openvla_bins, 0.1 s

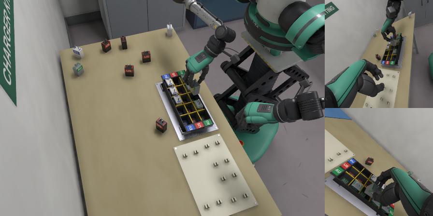R 133 -103 1091, -2 60 80, -91 32 -26, 22, tips 15 28 124, 24 65 125, 6 64 126, -10 43 56, -22 42 51. L 283 54 888, -4 58 82, 88 40 -24, 13, tips 15 -33 124, 24 -61 126, 6 -61 125, -10 -41 66, -22 -39 60. Base. Camera 1751, 0 -59 -80

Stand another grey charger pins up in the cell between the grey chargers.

128 129 129 128 130 130 19 128 128 128 128 128 128 128 128 128 128 128 128 128 128 128 128 128 128 128 128 128 36 128 128 128 128 128 128 128 128 128 128 128 128 128 128 128 128 128 128
